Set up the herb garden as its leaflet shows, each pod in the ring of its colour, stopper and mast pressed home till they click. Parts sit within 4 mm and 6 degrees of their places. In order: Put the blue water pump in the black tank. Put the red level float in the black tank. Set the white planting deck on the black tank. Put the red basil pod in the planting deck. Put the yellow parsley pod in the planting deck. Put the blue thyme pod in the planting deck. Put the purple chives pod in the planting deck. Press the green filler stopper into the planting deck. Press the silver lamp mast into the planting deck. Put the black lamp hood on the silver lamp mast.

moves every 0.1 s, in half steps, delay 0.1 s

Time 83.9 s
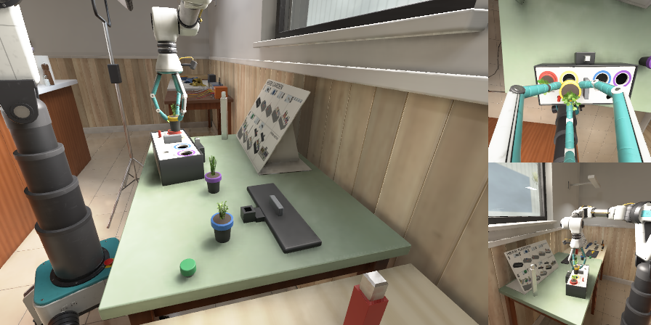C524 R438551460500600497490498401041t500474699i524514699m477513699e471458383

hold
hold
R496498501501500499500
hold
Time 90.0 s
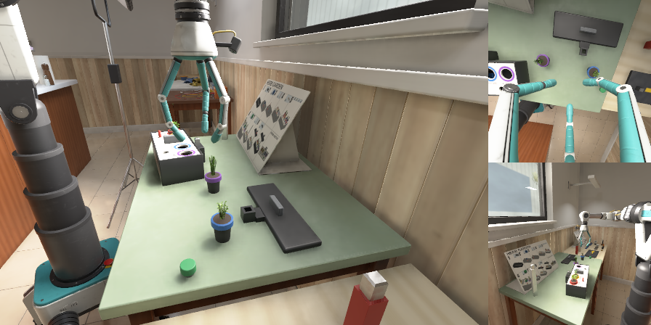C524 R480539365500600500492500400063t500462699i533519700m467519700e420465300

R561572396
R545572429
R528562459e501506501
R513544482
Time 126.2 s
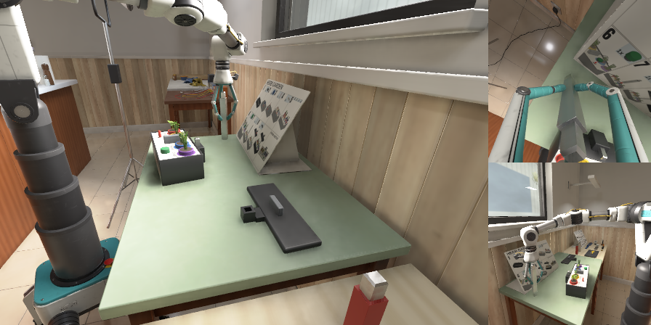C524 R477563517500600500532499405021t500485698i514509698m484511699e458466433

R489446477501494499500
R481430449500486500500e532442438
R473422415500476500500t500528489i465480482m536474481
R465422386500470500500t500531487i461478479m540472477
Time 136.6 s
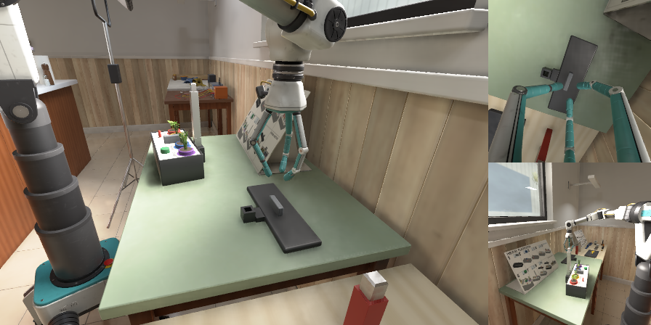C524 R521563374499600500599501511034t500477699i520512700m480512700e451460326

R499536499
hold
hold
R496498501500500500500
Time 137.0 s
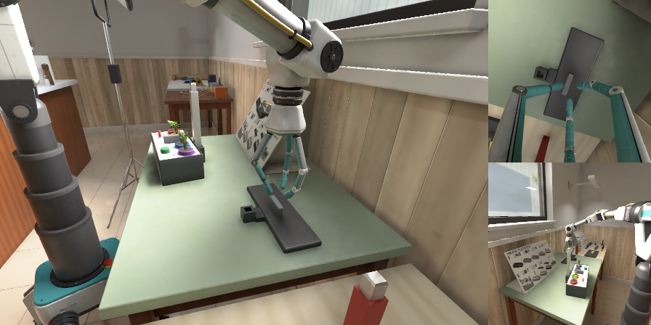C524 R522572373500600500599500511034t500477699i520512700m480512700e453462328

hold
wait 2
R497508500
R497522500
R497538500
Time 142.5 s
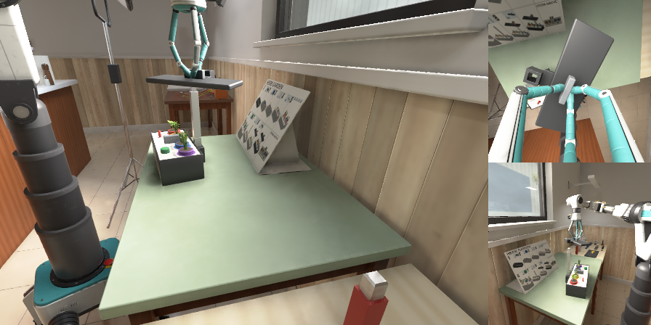C524 R463510423498600499446498416004t500483697i503503699m497504699e456444335

R398474604499588501500
R398480607497586500500
R404490602497578500500
R414500595499564501500
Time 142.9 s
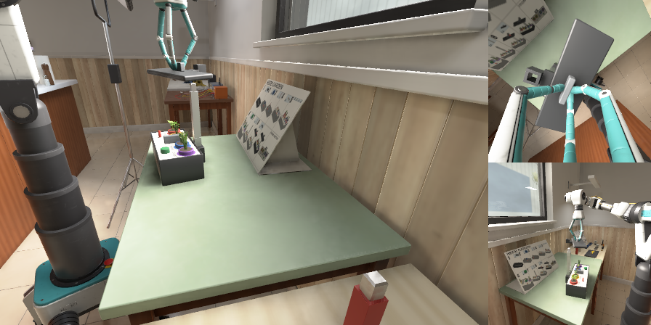C524 R446506442498600498411497455004t500483697i503503699m497504699e463432356

R434512575499548501500
R455522549501530501500
R476524526501516501500
R487516510
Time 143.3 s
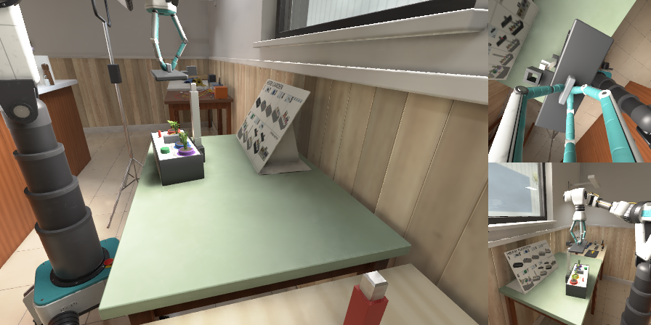C524 R437509452497600498403496475004t500483697i503503699m497504699e465430368

hold
hold
hold
hold
hold
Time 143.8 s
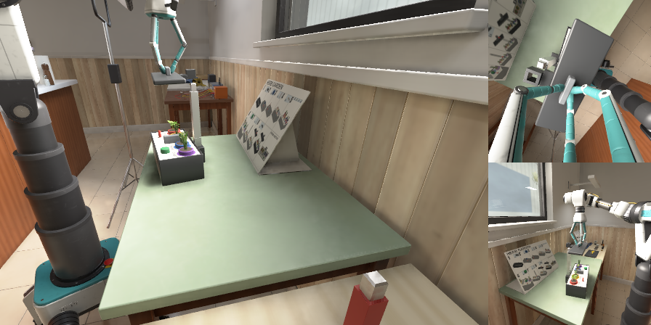C524 R437510452496600499403496475004t500483697i503503699m497504699e466431369

hold
R500496497499500501500e497498491
R503496494497498503500
R507496487496496504500
R507496482496494504500
R510496479496492507500
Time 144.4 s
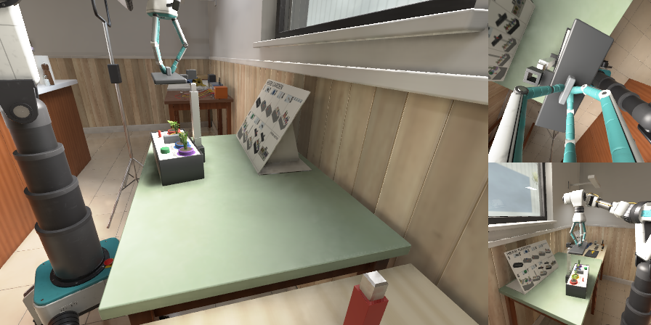C524 R438510451494600497404494474004t500483697i503503699m497504699e465430368

R509496480496492507500
R507496485
R503498492497498503500
R500500497
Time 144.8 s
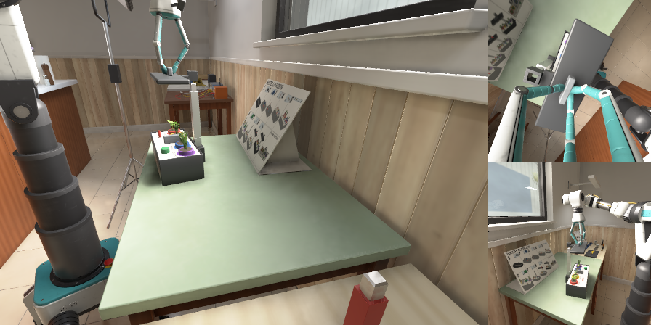C524 R439510447491599495405490471004t500483697i503503699m497504699e465432365

R497504500499500501500
R497506500
R497508500
R497508500
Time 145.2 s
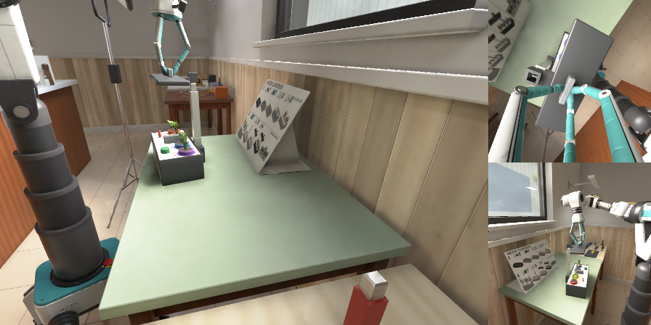C524 R440511447490599494405489471004t500483697i503503699m497504699e466433365

R496510501
R496512501
R496514501
R497516500
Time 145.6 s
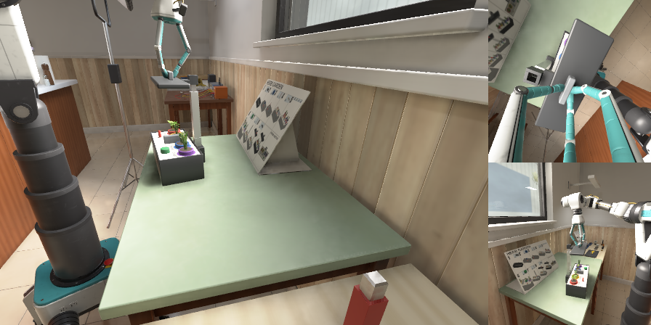C524 R440513447490599494405489471004t500483697i503503699m497504699e466434365

R497518500
R497518500
R496518501
R496516501
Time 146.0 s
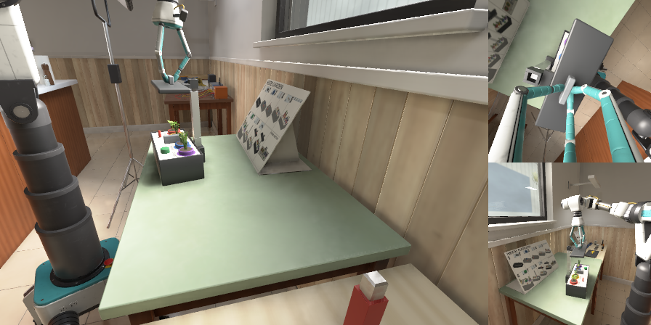C524 R440517447490599494405489471004t500483697i503503699m497504699e466435366

R496514501
R497508500
hold
hold
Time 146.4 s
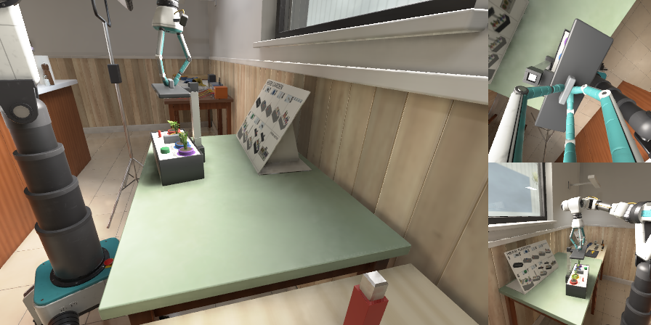C524 R439519447490599494405489471004t500483697i503503699m497504699e467436366

hold
Rt500519494i475485487m524485487
Rt500501500i500500501m500500501
R496494501t500499500i501500500m499500500
Rt500499499i501500499m499500499
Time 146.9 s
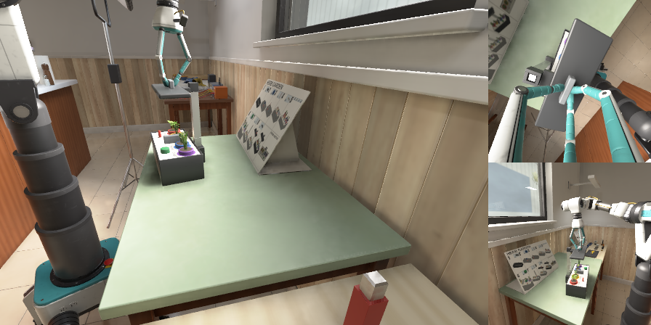C524 R440519447490599494405489471008t500482698i504504700m495506700e467436366

Rt500499500i501500499m499500499
Rt500498500i501500499m499500499
Rt500492501i509504499m491503499
Rt500492501i515507499m485506499
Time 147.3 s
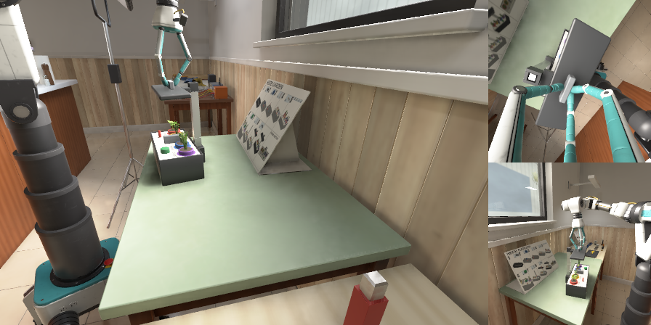C524 R439519447490599494405489471013t500479698i507505699m493507699e467436366

Rt500496501i511505500m485505500
R497488500t500500501i504502501m495502501
R497470500t500502501m501499501
R490448498t500490500i509505500m493504500e490474487
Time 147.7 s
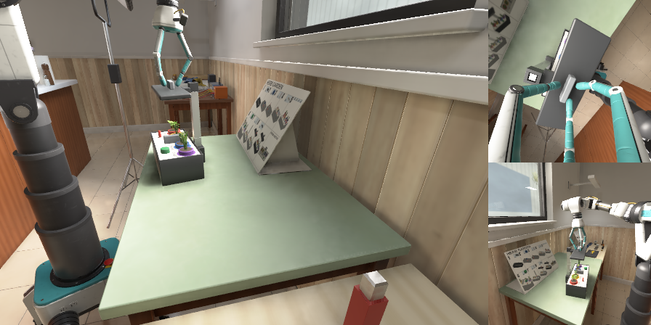C524 R439518447490599494405489471036t500473699i519511699m479512699e466436366

R476428495501500496500t500487500i512507500m489507500e488466484
R456422489503500494500t500491500i510506500m490506500e485462484
R431428483504500490500t500499500e485462481
R415440479506500489500t500502500
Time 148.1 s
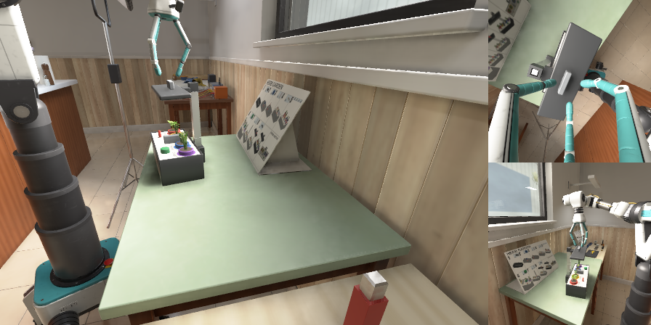C524 R437509446492600495405490471059t500461699i530517699m470517699e465431365

R411450477506500489500
R420462480504500490500
R438472485504500493500
R459482489
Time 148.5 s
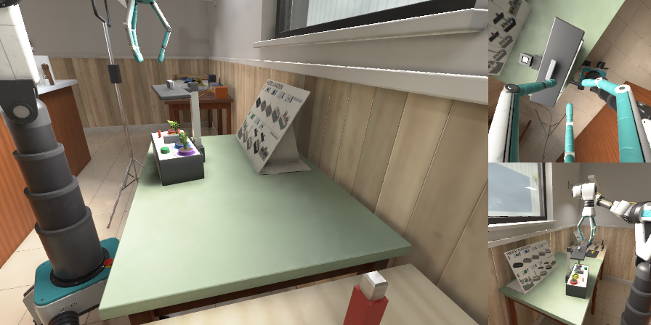C524 R424500443499600499404498471060t500463699i531518699m469518699e462424365

R477490494
hold
hold
hold
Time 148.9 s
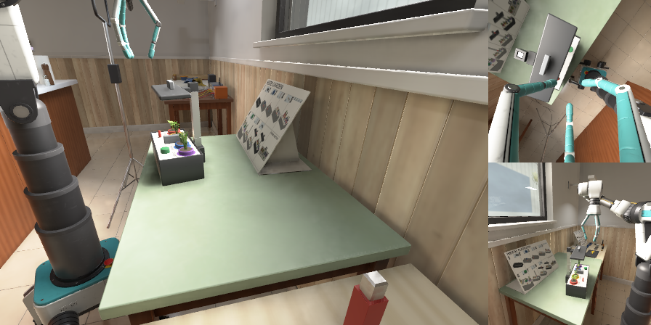C524 R420499442500600500404500471060t500463699i531518699m469518699e462423365

hold
hold
hold
hold
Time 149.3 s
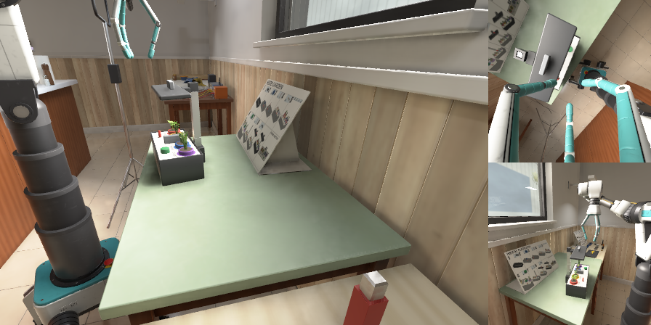C524 R420499442499600500404499471060t500463699i531518699m469518699e462423364

hold
hold
hold
hold
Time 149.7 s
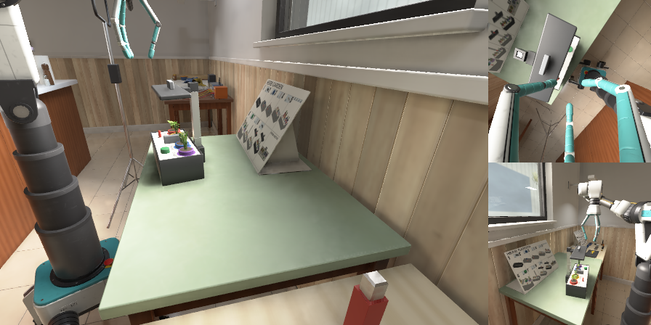C524 R420499442499600500404499471060t500463699i531518699m469518699e462423365

done
